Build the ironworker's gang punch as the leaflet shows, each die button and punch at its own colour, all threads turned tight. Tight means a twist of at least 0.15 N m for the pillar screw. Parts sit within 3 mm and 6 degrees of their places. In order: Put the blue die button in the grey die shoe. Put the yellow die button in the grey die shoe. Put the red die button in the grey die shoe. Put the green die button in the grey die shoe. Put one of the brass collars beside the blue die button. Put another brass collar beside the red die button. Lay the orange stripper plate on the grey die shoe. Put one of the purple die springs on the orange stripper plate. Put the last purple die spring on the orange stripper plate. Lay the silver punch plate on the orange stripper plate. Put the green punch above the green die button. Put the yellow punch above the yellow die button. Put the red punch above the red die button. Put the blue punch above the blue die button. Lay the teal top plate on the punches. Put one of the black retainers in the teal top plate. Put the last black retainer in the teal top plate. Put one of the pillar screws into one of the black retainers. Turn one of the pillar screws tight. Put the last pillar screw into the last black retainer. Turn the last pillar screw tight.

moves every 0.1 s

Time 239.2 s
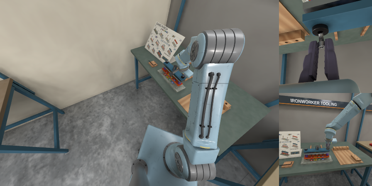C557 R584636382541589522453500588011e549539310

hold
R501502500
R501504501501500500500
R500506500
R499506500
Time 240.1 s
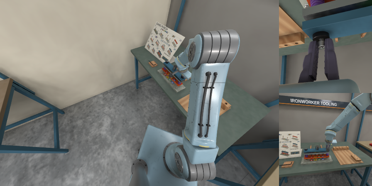C557 R585640383541589523453499588012e549541312

hold
R500501500500500500512
hold
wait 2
R500500500
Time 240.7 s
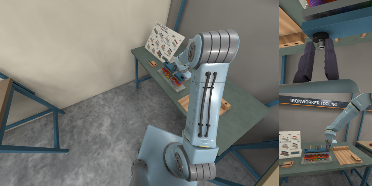C557 R585640383541589523453499588023e548541312

hold
R500499501
R499500503
R498501503497496504500
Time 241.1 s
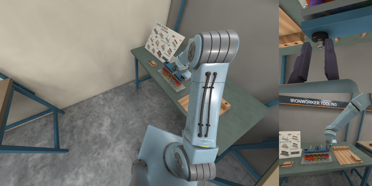C557 R584640383541589523453499588024e548541312

R498502501493490511500
R501501499490485515500
R500500499488481516500
R498501499486478515500
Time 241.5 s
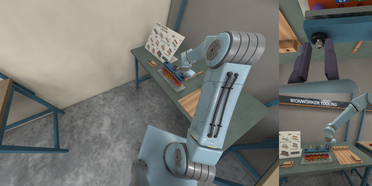C557 R584640383519597515435501576024e566541311

R499501499484476515500
R499501498486471512500
R498501497492458506500
R498500496498447502500
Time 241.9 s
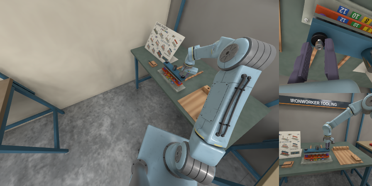C557 R583641382500600500412500547024e579547313

R500500495500444501500
R501500495501445500500
R501500496501445500500
R502500497500446500500e519504494
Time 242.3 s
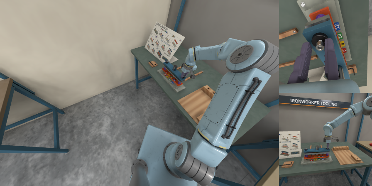C557 R583641380500600500410500456024e587548310

R503500497500447500500
R503500497500447501500
R503500498501448501500
R504501499501449500500
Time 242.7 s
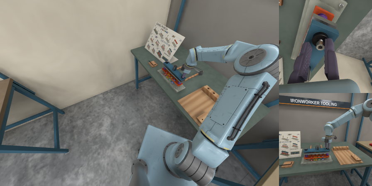C557 R585641379499600500470499405024e594550308

R504501499500449500500
R504500500500450500496
R504500501501450500500
R504500502501452501500
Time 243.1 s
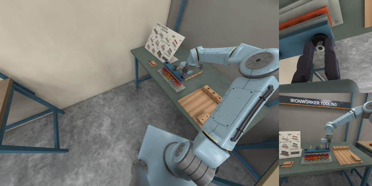C557 R586641379500600500536500407020e600553307

R502500502500467500500e510508499
R501500501500486500500
hold
hold
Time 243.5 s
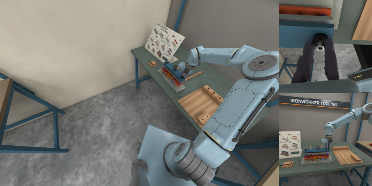C557 R587641380500600500570500428020e602555307

R499500500499500500480
R498499501499503499500
R498499501500517499500
R498499499500532499500
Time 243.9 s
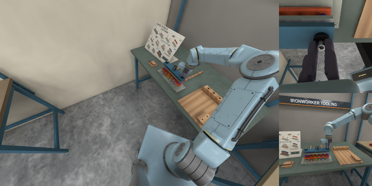C557 R586641380500600499562499421012e601555308

R498500499500543500500
R498500499500549500500
R497500500500551499500
R497500500500552499500
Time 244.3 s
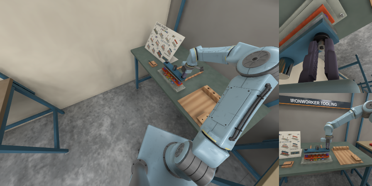C557 R585641380500600499496499400012e596552308

R497500501500553499500e487494502
R498500501500552499500
R498500502500553499500
R498500502500554499500
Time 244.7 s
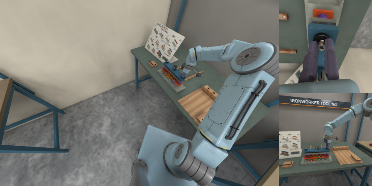C557 R584641380500600499425500434012e590549310

R499500502500553499500
R500500503500554499500
R500500503500554500500
R501500503500556500500e487498505
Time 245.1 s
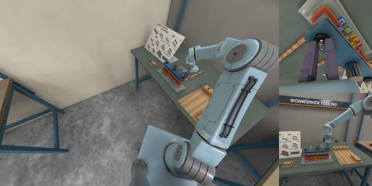C557 R584641381500600500400500510012e582547312

R501500503500556499500
R502500502500555499500
R503500502500555499500
R503500501499556500500
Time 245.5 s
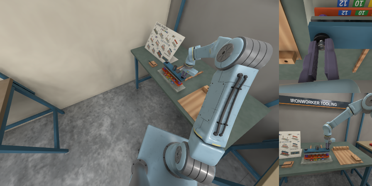C557 R584641382500600500434500575012e575547314

R503500501500555500500
R504500500500555499500
R504500500500555499500e487501504
R504499499500555500500
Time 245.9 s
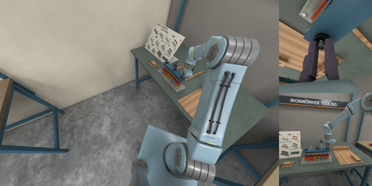C557 R586641383500600499523500597012e569547316

R503499499500554500500
R503499498500555499500
R503499498500556499500
R502499497500555499500
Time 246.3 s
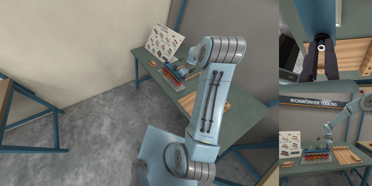C557 R586641382500600499588500548012e561547318

R502499497500552499500
R501499497500545499500
R502499498501531499510
R503498499500514500508
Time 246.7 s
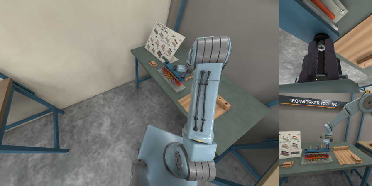C557 R587641381500600499599500484016e554548319

R502499500500494500500
R502501501500475500500e512498497
R500500503500460500500
R500500504500451500500
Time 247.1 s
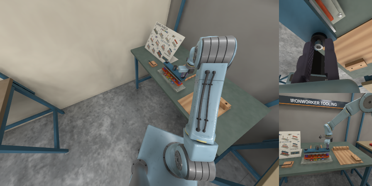C557 R588640381500600499600500507020e558547318

R498500504500447500500
R497500504499445501500
R496500503499445501500
R496501502500444500500
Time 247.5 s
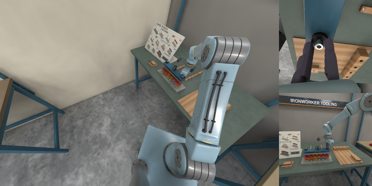C557 R587640383500600499564501577020e565547317

R496500501500445500500e519499495
R495500501499445501500
R496500500499445501500
R495500499500445500500
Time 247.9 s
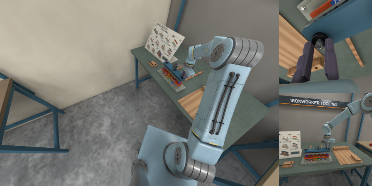C557 R585640383500600499474501596020e573547315

R496500498500445500500
R497500497500445501500
R497501496500445501500
R498500496500445500500
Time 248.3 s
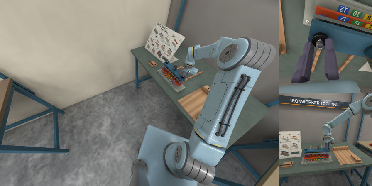C557 R583640382500600499411500545020e579547313

R499500496500445500500
R500500495500446501500
R501500495500444501500
R502500496500444500500e519504494
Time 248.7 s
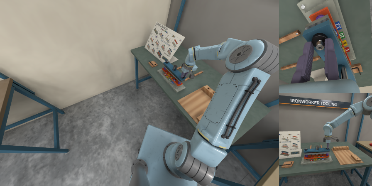C557 R583640380500600499404500473020e586548310

R502500497500446500500
R503500497500446501500
R503500497500448501500
R504500498500448500500
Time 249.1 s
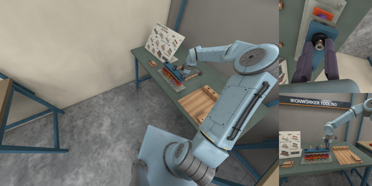C557 R584640379500600499464499407020e594550308

R504500500500449500500
R504500501500450501500
R504500501500451501500
R504500501500455500500
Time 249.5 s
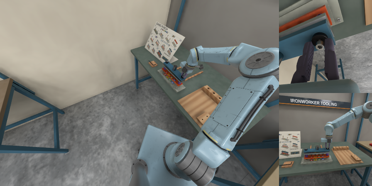C557 R586640379500600499539499408020e599553307

R502501501500462500500e511508499
R502500501500478500500
R501500500500493500500
hold
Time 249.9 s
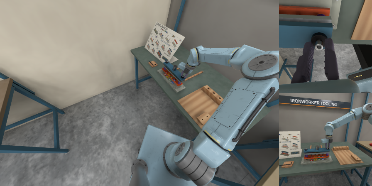C557 R587640379501600499570499428020e602555307

hold
R499500501500501501480
R498500502500503500500
R498500502500516500500
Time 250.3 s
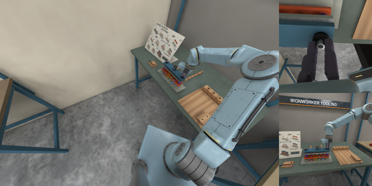C557 R586640380500600499569499427012e602555307

R499500500500532500500
R499500499500543499500
R498500499500549499500
R498500500500551499500
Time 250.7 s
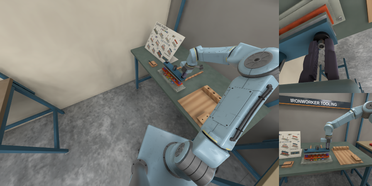C557 R586640380500600499525499403011e597552308

R498500500500552499500e489495503
R498500501500553499500
R499500501500552500500
R499501501500552499500
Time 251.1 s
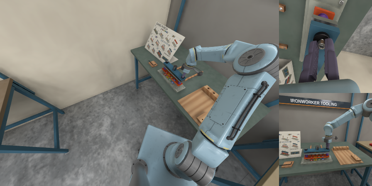C557 R584640380500600500440500420011e592550309

R499501501499552499500
R499500502499553499500
R500500502500555499500
R500500502500555500500
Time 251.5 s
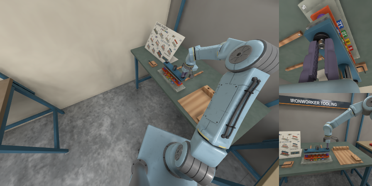C557 R584640381500600499402500478011e585548311

R501500502500556500500
R501500502499556499500
R502500502499555499500e487499505
R502500502500556499500
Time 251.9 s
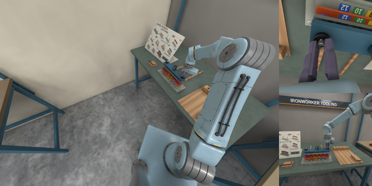C557 R584641382500600499426501568011e578547313

R503500501500555500500
R503500501500555500500
R503500500500555499500
R503500500500555499500
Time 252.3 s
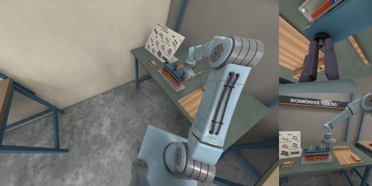C557 R585641383500600499502501600011e571547315

R503500499500555499500
R503500499500555500500
R503500499500556500500
R502500498500556499500e485501503
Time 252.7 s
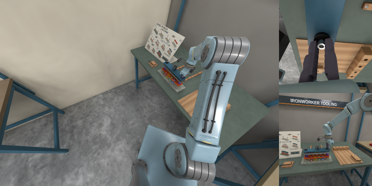C557 R586641382500600499568501573011e563547317

R502500498500555499500
R502500498501552499500
R501500499501545499500
R502500499500531499510
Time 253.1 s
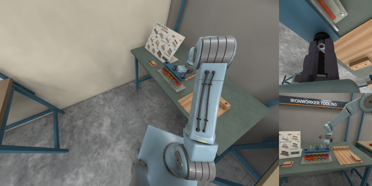C557 R587641381500600499600500493011e556548319

R504499500500514499508
R504499500500495500500
R501500501500475500500
R500500503500460500500
